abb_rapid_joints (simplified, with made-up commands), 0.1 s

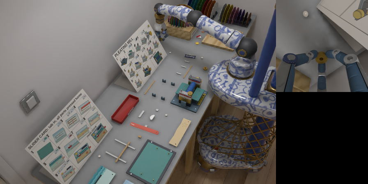R joints 6 73 -26 37 26 73 -38, 690 -156 77, 0 0 -100, 96 27 0, 22, tips 0 -19 145, 15 9 146, -17 9 146. Torso joints 581. Base. Camera -139 1261 1290, 42 -54 -73, -84 -53 -9
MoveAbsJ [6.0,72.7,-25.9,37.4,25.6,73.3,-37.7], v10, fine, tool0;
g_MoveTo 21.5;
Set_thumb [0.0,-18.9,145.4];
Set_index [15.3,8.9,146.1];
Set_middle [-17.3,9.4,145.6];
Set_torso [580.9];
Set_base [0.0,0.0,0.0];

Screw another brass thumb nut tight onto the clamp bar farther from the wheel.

MoveAbsJ [6.2,70.1,-26.0,36.0,24.8,77.2,-37.3], v200, fine, tool0;
g_MoveTo 6.5;
Set_thumb [0.0,-10.2,141.3];
Set_index [3.0,1.7,139.3];
Set_middle [-5.4,3.3,139.6];
